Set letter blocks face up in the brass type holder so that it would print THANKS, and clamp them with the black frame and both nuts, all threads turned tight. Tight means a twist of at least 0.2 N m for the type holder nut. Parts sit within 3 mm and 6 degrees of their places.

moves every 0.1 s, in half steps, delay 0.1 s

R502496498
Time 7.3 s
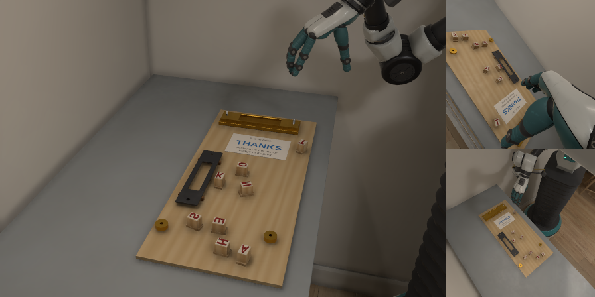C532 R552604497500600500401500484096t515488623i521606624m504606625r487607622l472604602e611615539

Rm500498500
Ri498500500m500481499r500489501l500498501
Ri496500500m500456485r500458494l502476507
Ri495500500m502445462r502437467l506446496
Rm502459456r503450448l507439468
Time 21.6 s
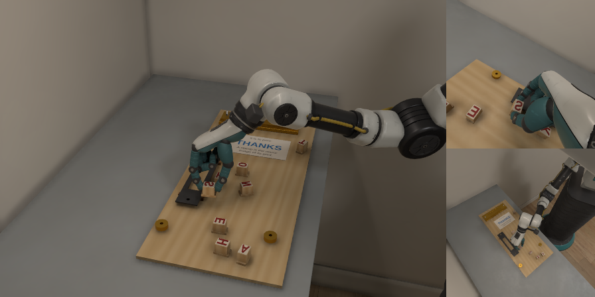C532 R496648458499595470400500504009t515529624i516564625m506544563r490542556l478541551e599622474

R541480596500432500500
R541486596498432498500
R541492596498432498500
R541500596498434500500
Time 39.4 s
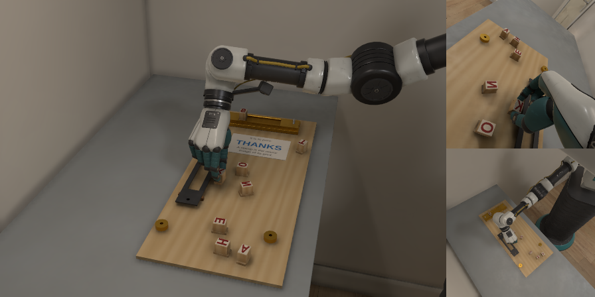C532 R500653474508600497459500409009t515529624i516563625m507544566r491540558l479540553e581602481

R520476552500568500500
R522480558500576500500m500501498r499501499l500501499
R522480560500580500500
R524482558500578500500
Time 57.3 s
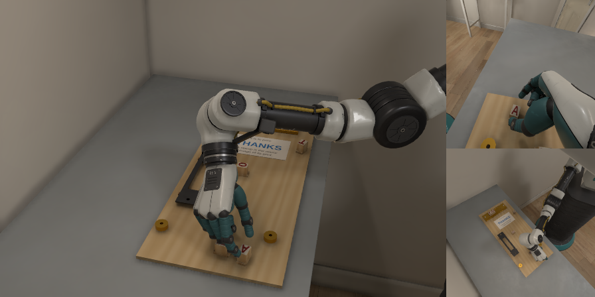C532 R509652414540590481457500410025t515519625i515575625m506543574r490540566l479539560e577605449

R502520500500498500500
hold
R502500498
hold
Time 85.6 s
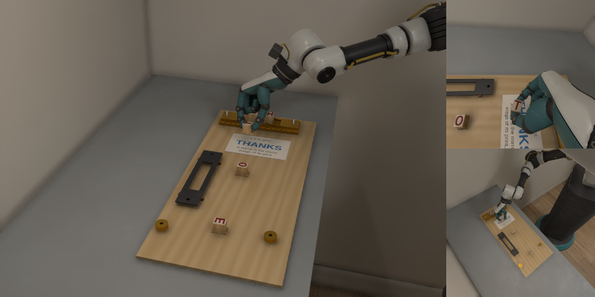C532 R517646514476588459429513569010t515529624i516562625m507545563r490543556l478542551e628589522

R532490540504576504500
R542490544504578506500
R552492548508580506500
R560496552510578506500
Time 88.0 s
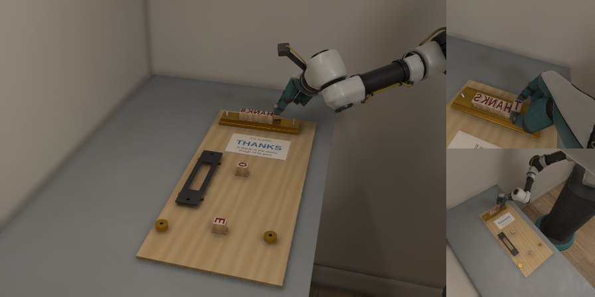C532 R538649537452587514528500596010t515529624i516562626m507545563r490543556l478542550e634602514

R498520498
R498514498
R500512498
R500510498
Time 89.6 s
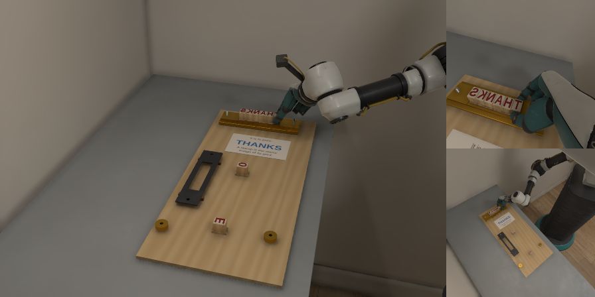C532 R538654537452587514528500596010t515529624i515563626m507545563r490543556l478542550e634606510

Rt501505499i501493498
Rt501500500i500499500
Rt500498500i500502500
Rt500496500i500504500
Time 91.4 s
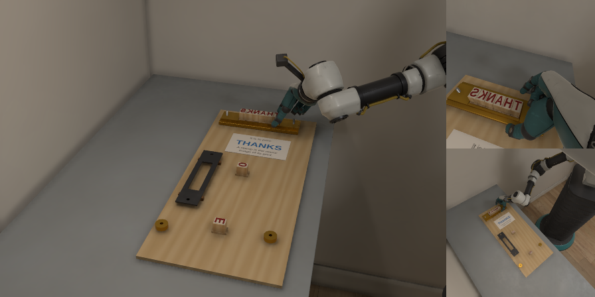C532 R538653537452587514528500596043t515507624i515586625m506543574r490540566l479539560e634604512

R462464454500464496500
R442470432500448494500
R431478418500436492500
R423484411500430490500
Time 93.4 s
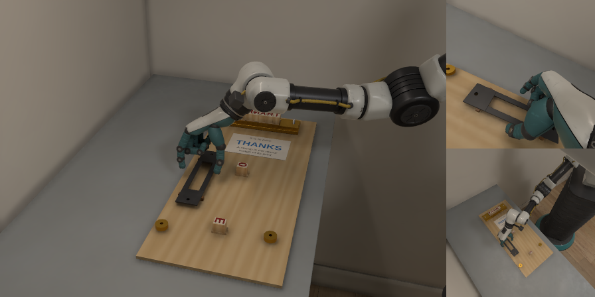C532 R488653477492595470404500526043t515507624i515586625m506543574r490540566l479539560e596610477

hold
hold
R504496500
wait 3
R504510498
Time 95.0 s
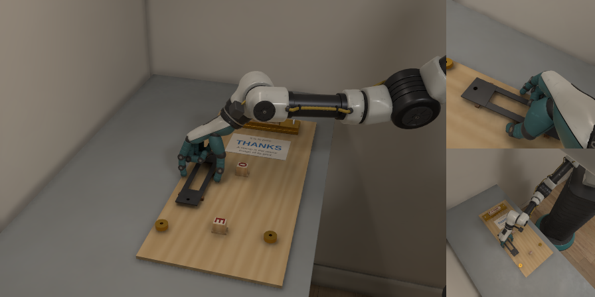C532 R488659477492595470404500526034t515513624i515581625m506543574r490540566l479539560e596611476

Rt500504500i500495500
Rt501517497i502483497m500500498r500500498l500500498
Rt503534490i504467489m500500497r500500497l501500497
Rt504543484i505459483m500500497r500500497
Rt504540486i505461485m500500497r500500497l501501497
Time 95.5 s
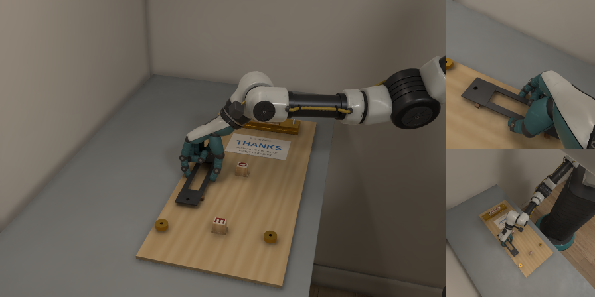C532 R488659477492595470404500526026t515518624i515575625m506543572r490540564l479539558e596611476

Rt504540486m500500497r500500497
Rt504535489i503465488m500500497r500500497l500500498
R504494500t503529492i502471491m500500497r500500497l500500498
R506488506500504502500t503521496i499479495m500500497l500500498
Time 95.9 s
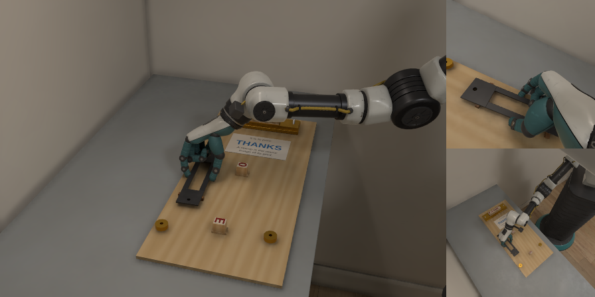C532 R488659477492595470404500526025t515519624i519575626m506543568r490540561l479540555e596611476

R512478514500512502500t506518497i495481496m500500497r500501497l500501498
R526470534500526500500t505515497i500485497m500500497l500501498
R538466554500540500500t502512498i500489498m500501498
R549470572500552500500t500510498i500491498m500501498r499501499l500501499
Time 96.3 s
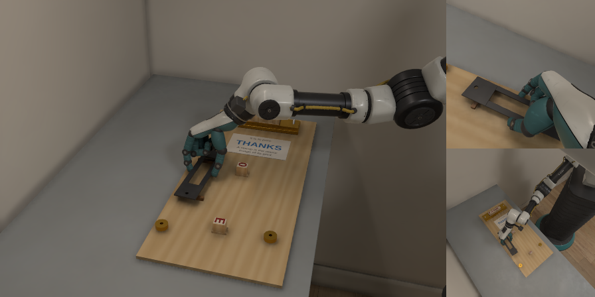C532 R491655482488595471408500538027t517518625i515575625m506544564r490541557l479541552e602613481

R553472578500558500500t499513498i501486498m500501499l500501499
R555476582500560500500t500520496i503479496r500502499
R555478584502562500500t501527493i504473493
R557482586500564498500
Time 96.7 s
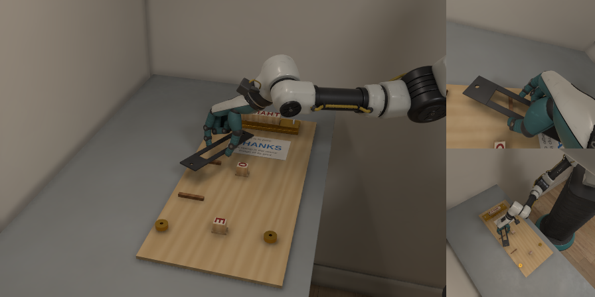C532 R501650498478595478430500571027t516518624i515575625m506545563r490542556l478542551e612614490

R557484584500564498500t501525494i503476494
R555486584500564500500t501523495i503477494
R555488586502564500500t501521495i503478495
R555490586500564498500t501520496i502480496
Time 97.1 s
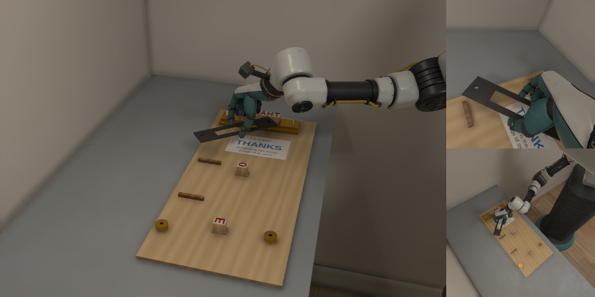C532 R512648516470595490467500594027t516518624i515575625m506545563r490543556l478542551e617611498

R555494584500564498500t501519496i502481496
R551498578500560498500t500518496i501482496
R545504572500554498500t500517497
R534510554500542498500i502483497
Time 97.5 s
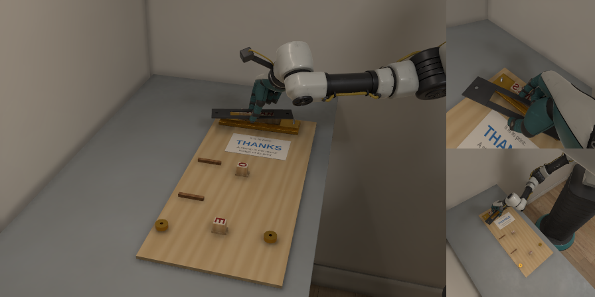C532 R523648533469595502508500600027t516518624i514575625m506545563r490543556l478542551e617607503

R522512534500526500500
R512508514502512500500
hold
Ri502482496
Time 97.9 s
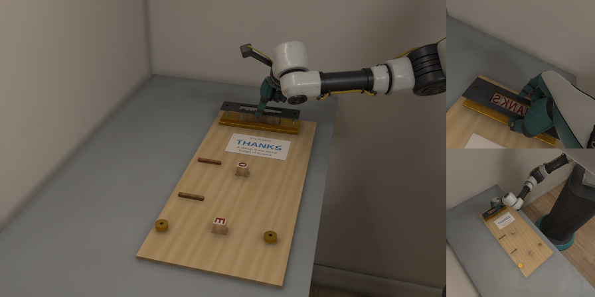C532 R526650540470595508525500597027t515518624i515575626m506545563r490543556l478542551e616607503

Rt501518497
hold
R500498498500502500500t501519496i502481496
R498502498t501521496i502480496
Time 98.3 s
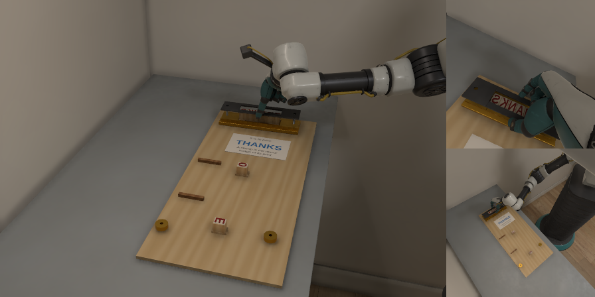C532 R526650540470595508525500597027t515518624i515575625m506545563r490543556l478542551e616607502

R498506498500504500500
R500508498
R502506498
Rt501518496i502482496
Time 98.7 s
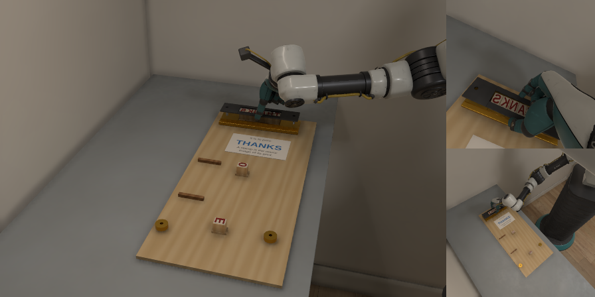C532 R526652540470595509527500596027t515518624i515575626m506545563r490543556l478542551e615608501

Rt501517497i502483497
Rt501516497i502484497
hold
hold
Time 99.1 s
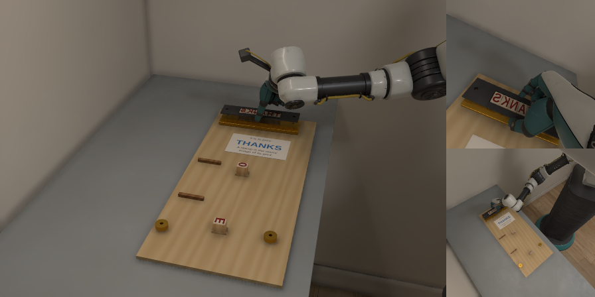C532 R526653540470595508527500596027t515518624i515575626m506545563r490543556l478542551e615608501

R500500498500498500500
R500504498t501517497i502483497
R502506500
R502504500
R500502498
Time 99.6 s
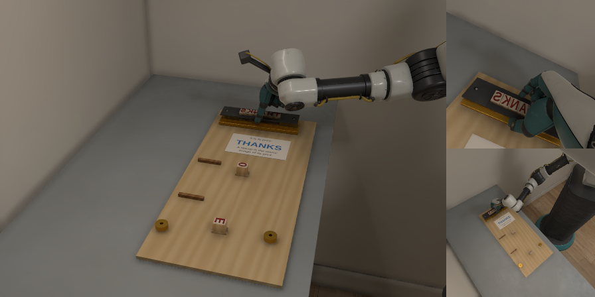C532 R526654540470595508526500597027t515518624i515575626m506545563r490543556l478542551e615608500

R500500494
R500498496
hold
R502496500t502516497
Rt502515497i502484497
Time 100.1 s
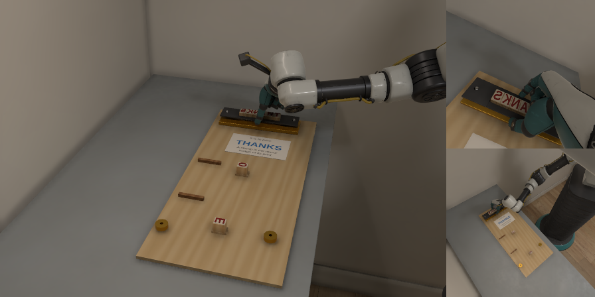C532 R526655540470595508526500597027t514518624i515576626m506545563r490543556l478542551e615609500

Ri502485497
Rt502514498
Rt502517497i502482496
R500500498t502521496i502479495
R500506498t502522495
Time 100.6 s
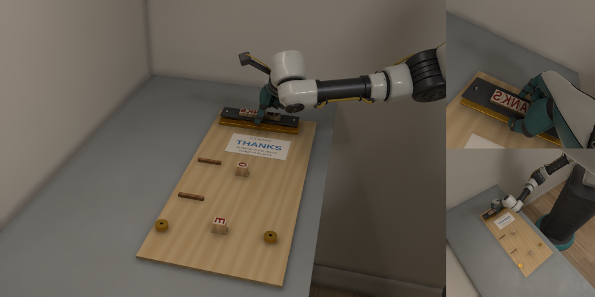C532 R526655540470595508526500597027t515518624i515575625m506545563r490543556l478542551e615609500

R500508498
R502506498
Rt502520496
hold
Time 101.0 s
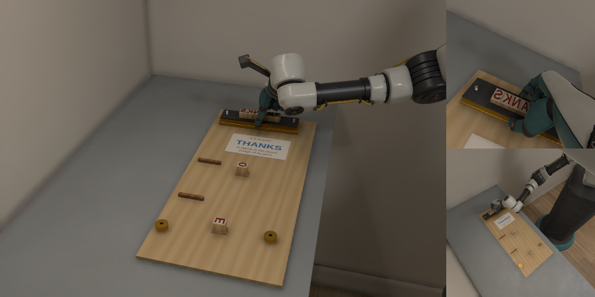C532 R526656540470595508526499597027t515518624i515575625m506545563r490543556l478542551e614609499

Ri503481496
hold
hold
Rt501510499i501490499
R500496498t499500500i499500500
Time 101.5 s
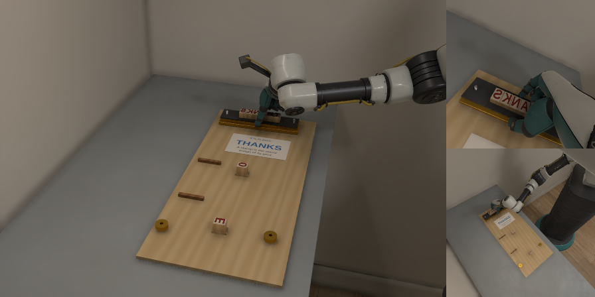C532 R526656540470595509526499597027t515518624i515575625m506545563r490543556l478542551e614609499

Rt500498500i500502500
Rt500496500i500504500
R502486498t500493500i500507500m500499503r500499502l500499501
R502474496t501494500m500500506r500498504l501497503
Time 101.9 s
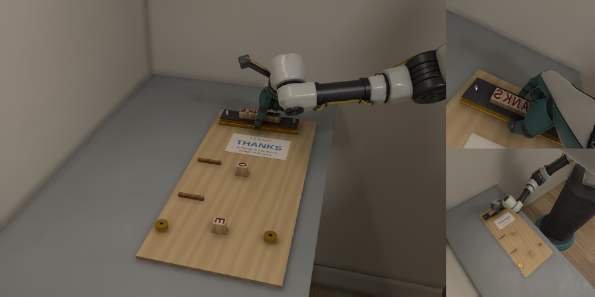C532 R526656540470595508526500597034t514513625i515580626m506544563r490543556l478541551e615609499

R502456490498500496500t501497500m500500506r500499503l501498505
R500442482498500492500m500500506r500499506l500499503
R496436472498500488500m500499505l500500502
R496444466496500486500m500499504r500499505l500500502
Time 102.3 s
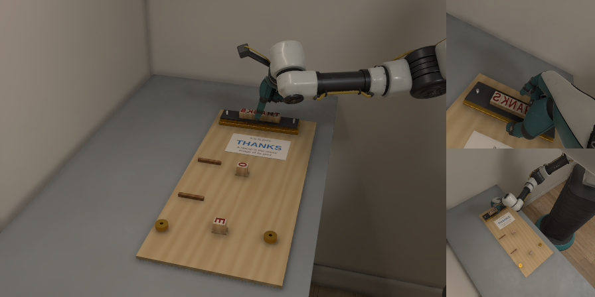C532 R526646537475596507526500597039t515510625i515584626m506544571r491541563l478539555e613607501

R498464474496500490500
Rl500500502
R502496496500500498500m500500501l500500502
hold
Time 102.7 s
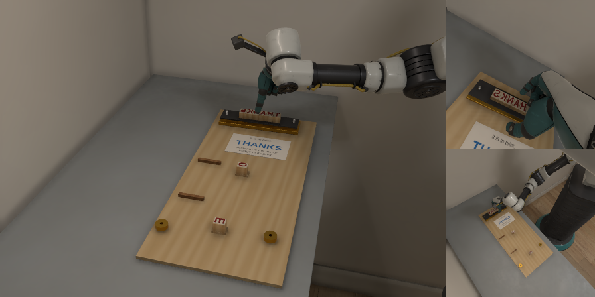C532 R526642534479598505526500597038t515510625i515584626m506543574r491540566l478539558e610606499

Rl501500502
Ri501501500m500500501
Rt499495501i502507501m499501512
Rt499487501i505515501m499515535
Rt500482499i506518499m499537546
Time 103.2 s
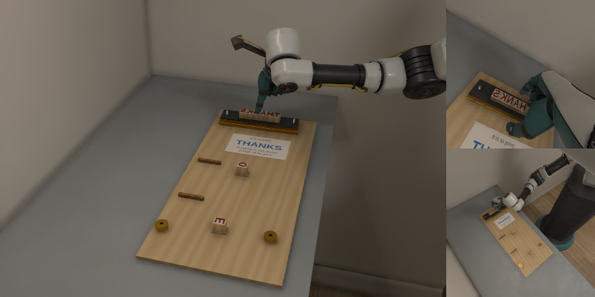C532 R526642533479598506526500597044t515507625i516589626m505543582r491540566l479539560e610607499

Rt501484498i506513498m501557536
Ri504507498m501544515
Rt500495499m501527502
Rm501511499
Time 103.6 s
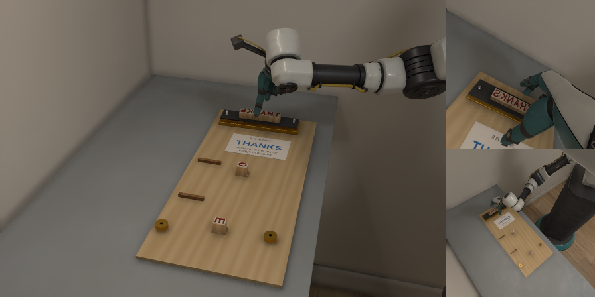C532 R526642533479598506526500597095t515490623i523604625m506595626r491540566l479539560e610607499

hold
hold
R500496480500488500500t500511501i500488501m500488500
R500498458500472498500t500517501
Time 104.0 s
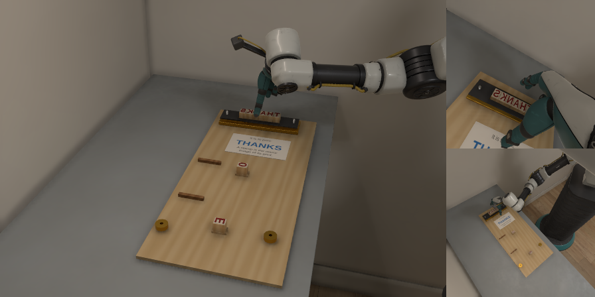C532 R526642533479598505525500597096t515488623i523605624m507605625r491540566l479539560e610607499

R501500428500452496500t500515501i500488500m500488500
R499500408500438494500t500512500i501489500m500488500
R499500392500430494500t500513500i500488500m500488500
R497502390500428494500t500513500i500488500m500488500
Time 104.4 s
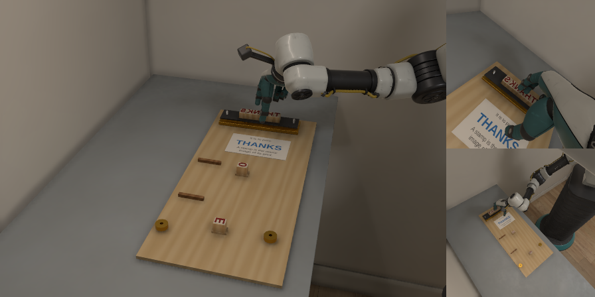C532 R525643521481598500497499600069t515506624i523590625m507590625r491540566l479539560e616610499

R497504388502428494500t500511500i500488500m500488500
R497504388502426494500t500503500i500498500m500498500
R497504388502426494500t501517497i499491499m500491498r500500498l500500498
R497504386504426496500t500502500i500496500m500496500r499500500l499500500
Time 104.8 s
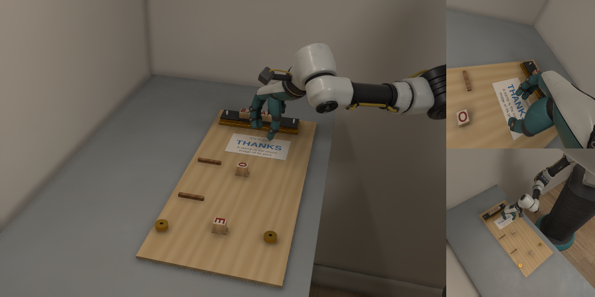C532 R525644496489599493444500583043t515519624i524577626m506577625r491540566l479539560e622618490

R497504388504426496500t501510498i500492499m500493499l500500499
R497504388504426496500t502522493i499486497m499487497r500501498l500501498
R497504386504426496500t499496501i500501500m500501501r500500501l501500501
R497506386506426498500
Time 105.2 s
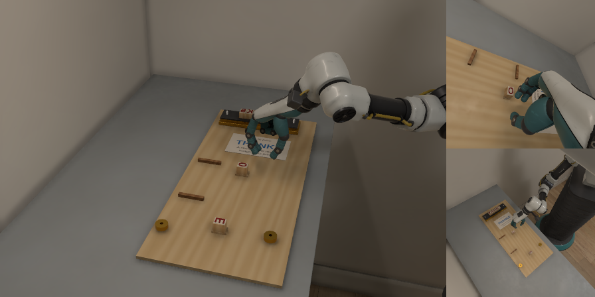C532 R524645474496600492410500544011t517538620i523563624m506565623r490540564l479540558e624623478

R497506386506426500500r500500502l500500501
R497508386506426500500t500493501
R497510388506428500500
R499512388506428502500
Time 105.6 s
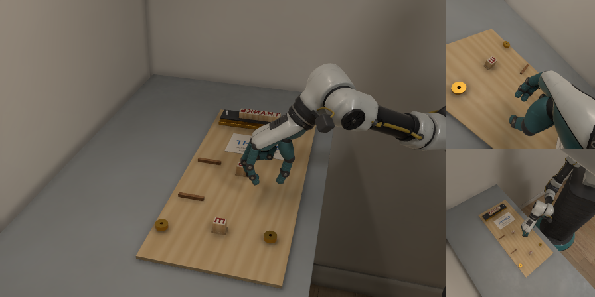C532 R523647451500600496400500495035t515522625i523572625m506572626r490540566l479540559e621626463

R499514394504432502500l500499501
R501516406504438502500
R501518428504452502500
R500518456502470502500
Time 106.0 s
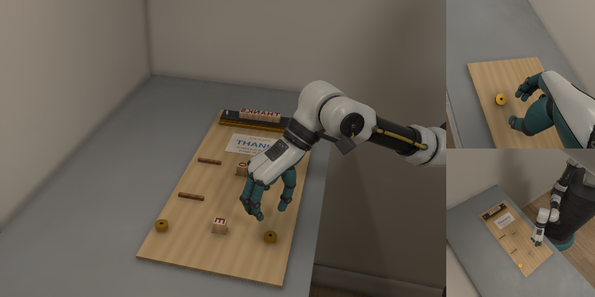C532 R523651431500600499412500452036t515521625i523572625m506572626r490540566l478539560e618626451

R502510478
R502502492
hold
R502498500500500500500
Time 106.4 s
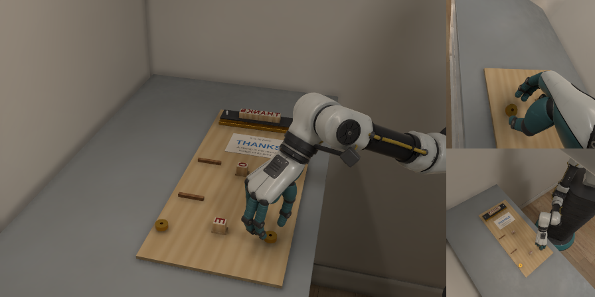C532 R523653427500600500417500444036t515521625i523572625m506572626r490540566l478539560e617626449

hold
R502504500500498500500
R502518500500496500500
R502526500500496500500
R502522500
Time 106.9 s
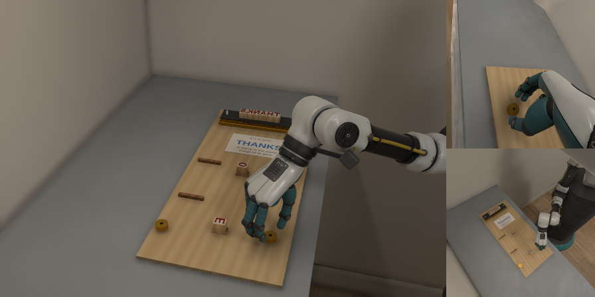C532 R523657427500600500418500442036t515521625i523572625m506572626r490540566l478539560e618626450

R502510500
R502504498
hold
hold
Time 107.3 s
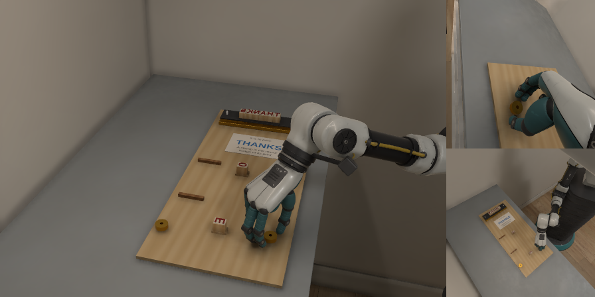C532 R523659427500600500418500442036t515521625i523572625m506572626r490540566l478539560e618626450

hold
Rt500506500i500495500m500494500
Ri500491500
Ri500496500m500494500
Rt500505500i500496500m500494500
Rt500505500i500497500
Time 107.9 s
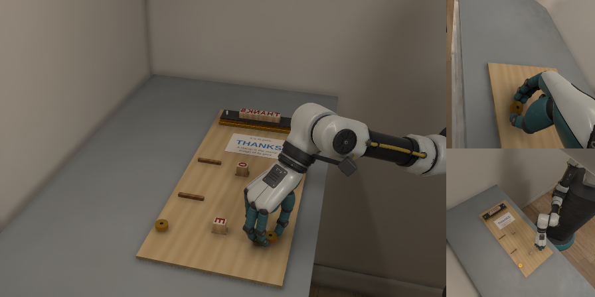C532 R523659427500600500418500442024t515527625i523565625m506566626r490540566l478539560e618626450

Rt501510497i500495499m500495498r500500499l501501499
Rt502524491i499489496m499489494r500500497l501500497
Rt503530488i498486495m499486493l501500497
Rt502526490i498487496m499487494r500500497l501500497
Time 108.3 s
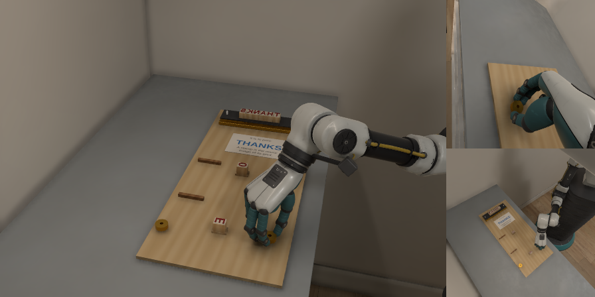C532 R523659427500600500418500442017t516531624i524563625m506563625r490540564l479539558e618626450

Rm500487494r500500497l501500497
Rt502523491m500487495r500500497
Rt502521492i497488496m500488495r500500497l500500498
R502494500t502518494i498490497m500490497r500500497l500500498
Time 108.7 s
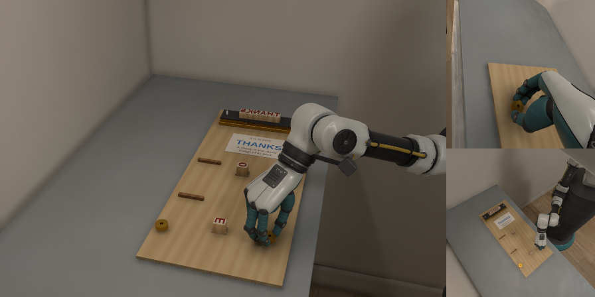C532 R523659427500600500418500442016t515532624i524562625m506563625r490540561l479539555e618626450

R502486508500504500500t502516495i498491497m500492497l500500498
R500476520500510500500t502514496i499492498r500501498l500501498
R498468544500526500500t501512497i498493498m500493497
R496462568502540500500t501511497r500501499
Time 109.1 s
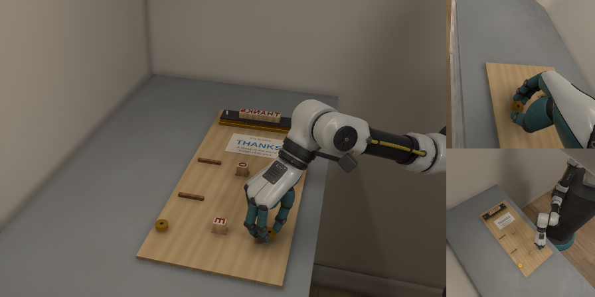C532 R522656430500600500416500446017t515531624i524563625m506563625r490540558l479540552e618626453

R493462592502552500500t501511497i499494498r499501499l500501499
R491464604500560500500i499495498m499494498
R491468608500564500500r499501499l500501499
R493468608502564500500i499494498r500501499
